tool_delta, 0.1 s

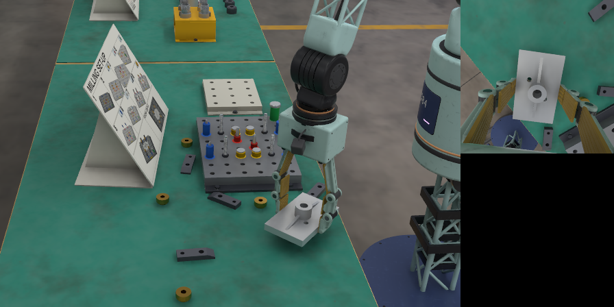R 189 854 1215, -1 100 0, -81 0 59, 95. Camera 904, 2 50 86, 100 -3 0

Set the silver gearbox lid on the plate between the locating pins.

R476535474500499490490
